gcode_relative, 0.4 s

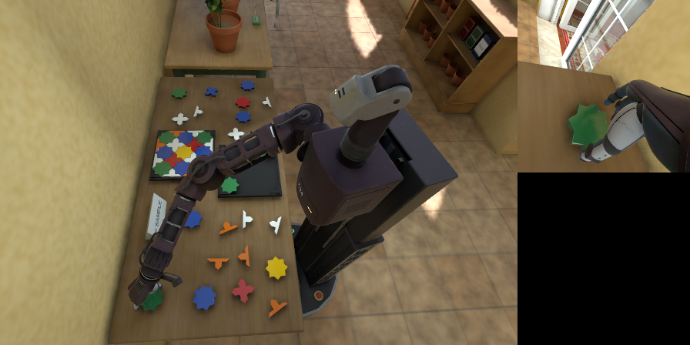R 615 58 35, 0 0 -100, 87 49 0, 48, tips 13 -2 105, 13 82 105, 5 36 62, -9 34 55, -18 33 50. Base. Camera 383 260 979, -21 -49 -85, -95 31 6

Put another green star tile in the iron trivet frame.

G91 G1 X0.1 Y0.0 Z-8.8 A0.0 B0.0 C0.0 S47.0
M100 (thumb) 0.0 1.9 0.0
M100 (index) -0.5 -4.0 0.2
